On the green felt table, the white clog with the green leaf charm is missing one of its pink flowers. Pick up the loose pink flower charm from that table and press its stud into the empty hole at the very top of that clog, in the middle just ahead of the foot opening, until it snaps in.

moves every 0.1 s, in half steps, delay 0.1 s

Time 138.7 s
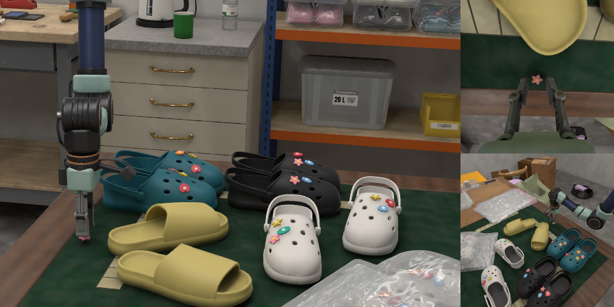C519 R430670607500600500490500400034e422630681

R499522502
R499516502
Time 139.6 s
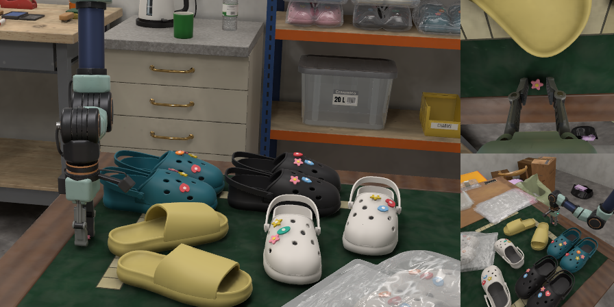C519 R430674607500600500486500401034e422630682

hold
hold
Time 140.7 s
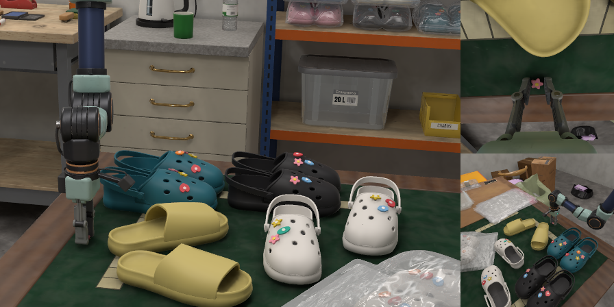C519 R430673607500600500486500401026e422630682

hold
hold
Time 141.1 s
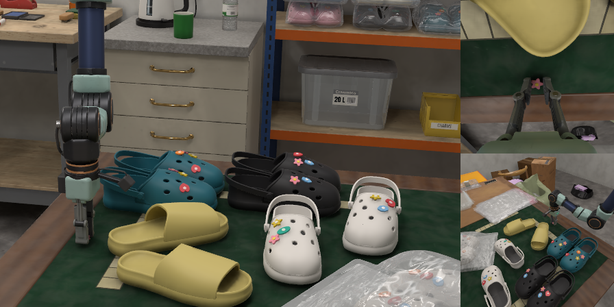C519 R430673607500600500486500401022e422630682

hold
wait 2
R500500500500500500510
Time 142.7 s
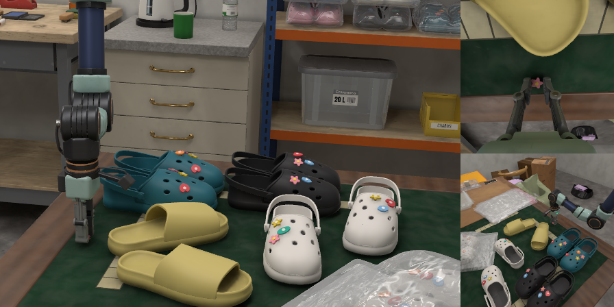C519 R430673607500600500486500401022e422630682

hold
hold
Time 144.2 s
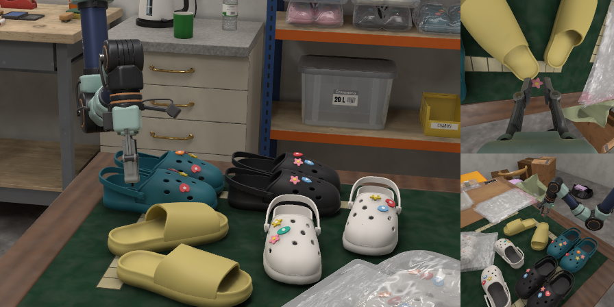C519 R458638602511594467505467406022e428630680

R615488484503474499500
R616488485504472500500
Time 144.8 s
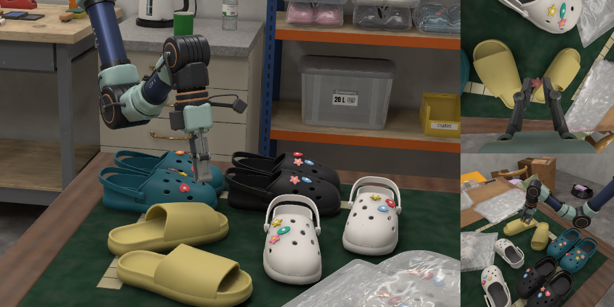C519 R492635598516596476532472409022e444621665

R609488486515474513500
R604488487519476515500
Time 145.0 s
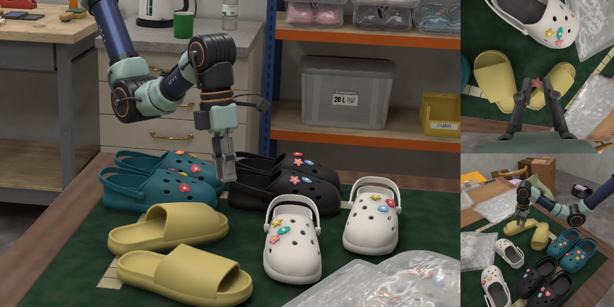C519 R504634596513598482541478411022e452616660

R588490490521480519500
R576490492521482519500
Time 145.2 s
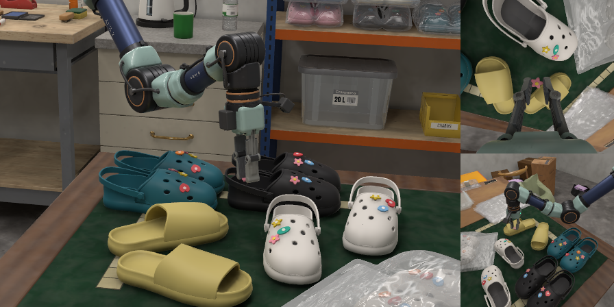C519 R514633595508599491549488414022e461608654

R576490492515482513500
R579488490508484507500
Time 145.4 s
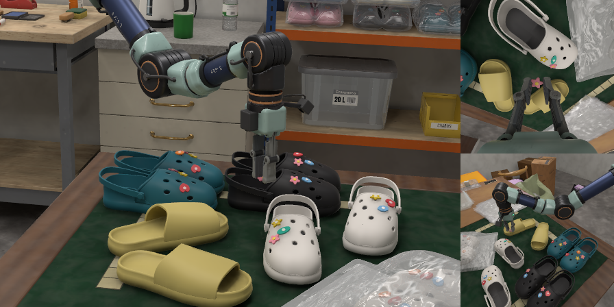C519 R521632594501600498555498416022e468598649

R570490494502490501500
R549492495
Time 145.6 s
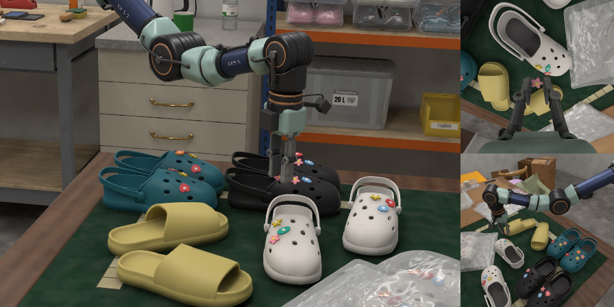C519 R531631593499600501560501420022e477584645

R527498497
hold
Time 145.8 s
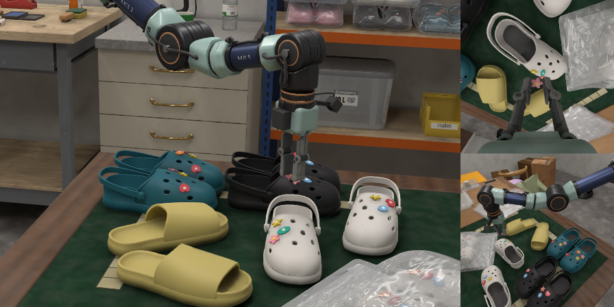C519 R534630593500600501560501420022e478582645

hold
R500502500
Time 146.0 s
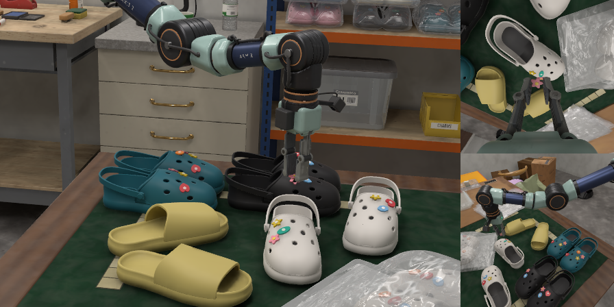C519 R535630593500600500560500420022e479581645

hold
hold
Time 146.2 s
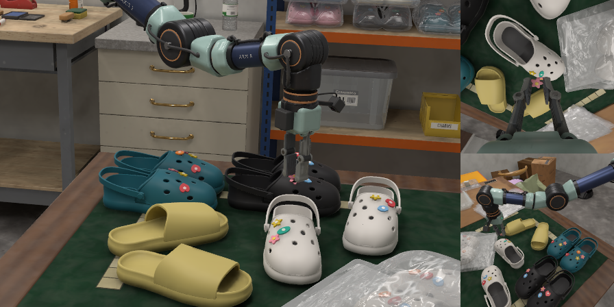C519 R535631593500600500560500420022e479581645

hold
R500510500e500510500
R500526500e500526500
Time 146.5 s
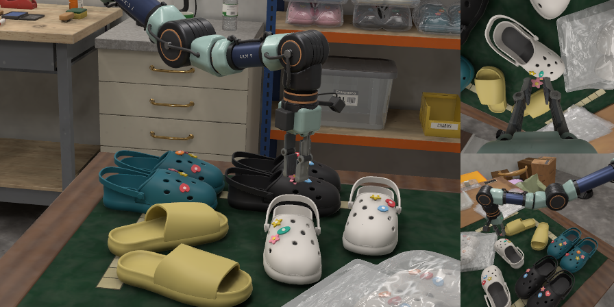C519 R535630593500600500560500420022e479580645

R500544500e500540500
R500550500e500546500
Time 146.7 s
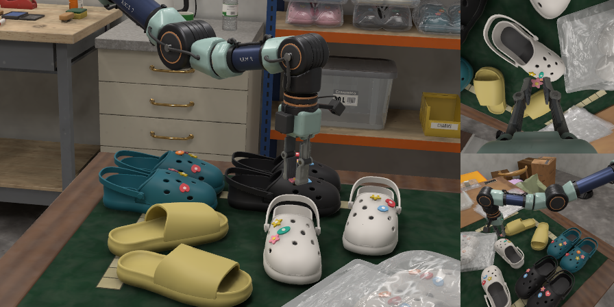C519 R535634593500600500560500420022e479585645

R500548500e500548500
R500536500e500544500
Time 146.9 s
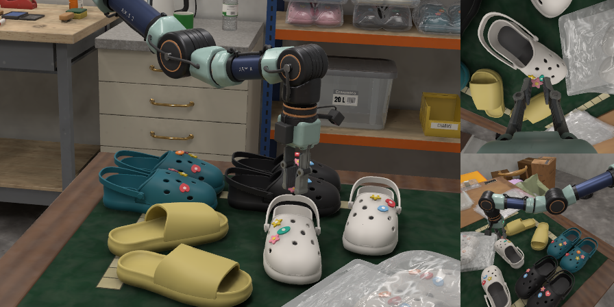C519 R535638593500600500560500420022e479587645

R500520500
hold
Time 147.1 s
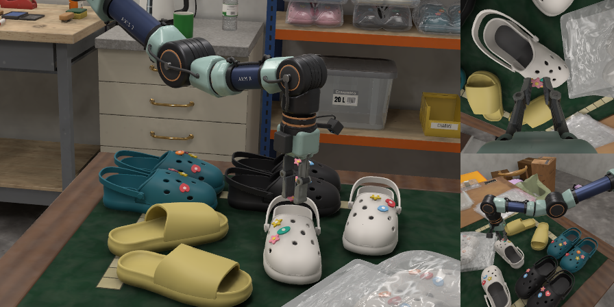C519 R535642593500600500560500420022e479592645

hold
hold
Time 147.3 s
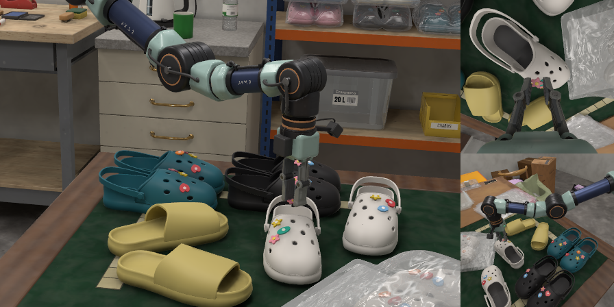C519 R535643593500600500560500420022e479593645

hold
R500500500
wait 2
R500510500
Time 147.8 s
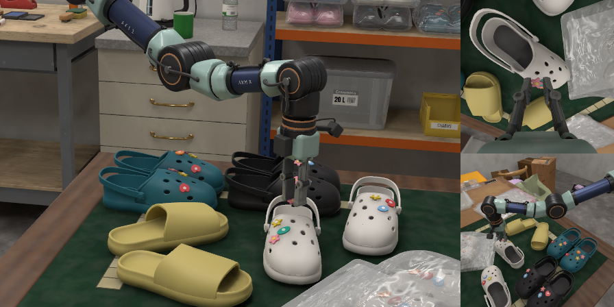C519 R535643593500600500560500420022e479593645

R501520498
R502528501
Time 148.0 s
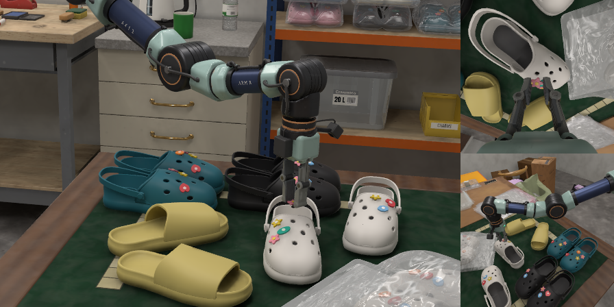C519 R535644593500600500560500420022e479593645

R502526501
R500524500
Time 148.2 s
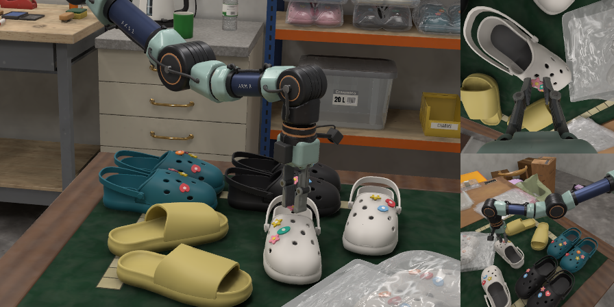C519 R535648593500600500560500420022e479593645

R501520498
R501514498
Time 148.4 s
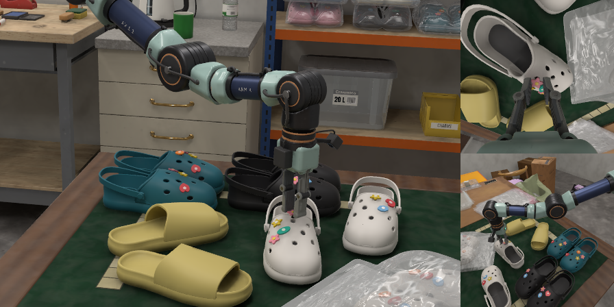C519 R535650593500600500560500420022e479593645

R500508500
R500506500
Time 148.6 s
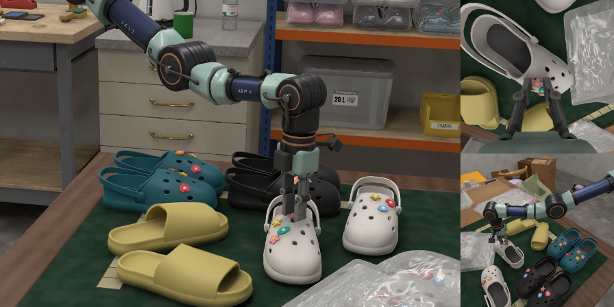C519 R535651593500600500560500420022e479593645

hold
hold
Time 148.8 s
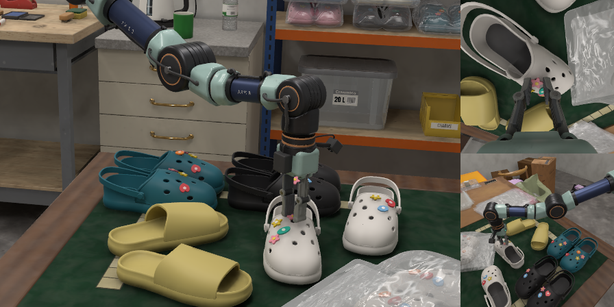C519 R535651592500600500560500420022e479593645

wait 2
R500504500
R500508500
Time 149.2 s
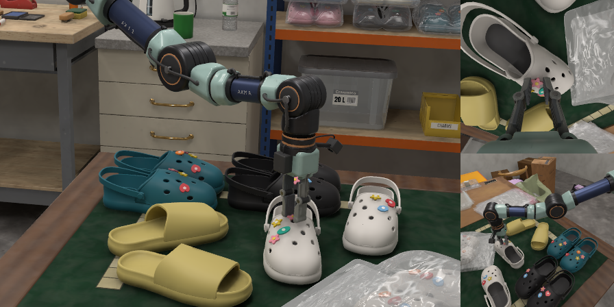C519 R535651593500600500560500420022e479593645

R500510500
R500510500
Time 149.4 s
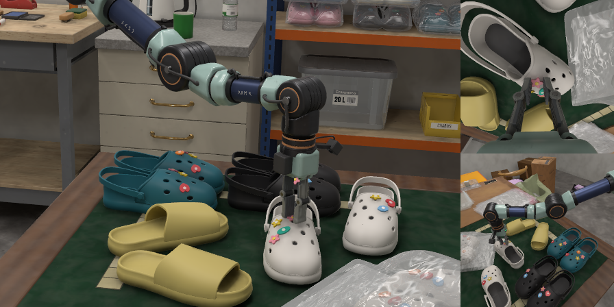C519 R535652592500600500560500420022e479593645

R499514502
R499518502
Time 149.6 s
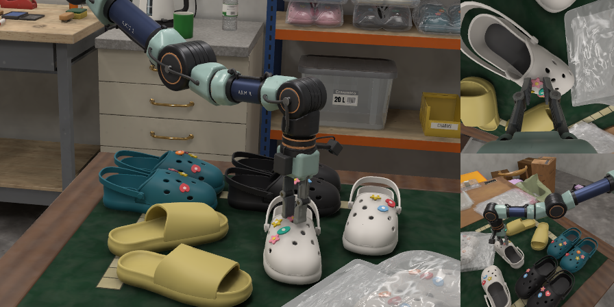C519 R535652592500600500560500420022e479593645

hold
hold
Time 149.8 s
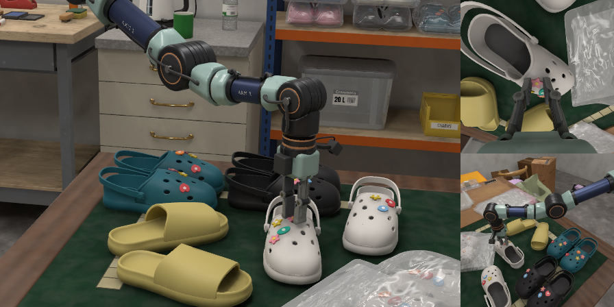C519 R535652593500600500560500420022e479592645

R499510502
R499502502498500499510
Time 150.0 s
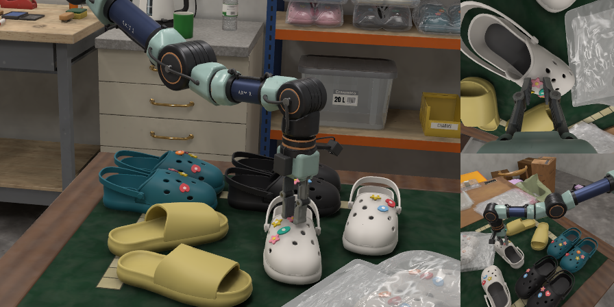C519 R535652593500600501560501420022e479592645

R499502502498500499509
R500500500
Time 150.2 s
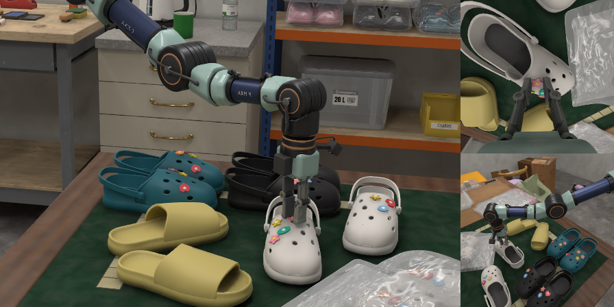C519 R535652593500600500560500420026e479594645

hold
R500498500500500500509
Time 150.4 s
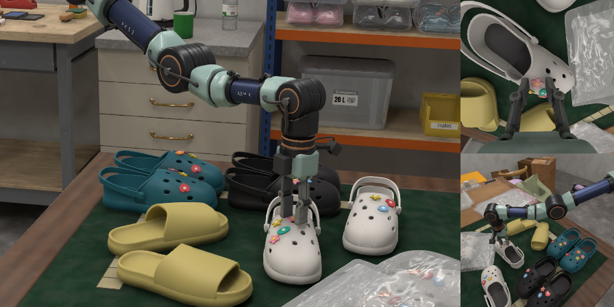C519 R535652593500600500560500420031e479594645

R500484500
R500464500500500500522
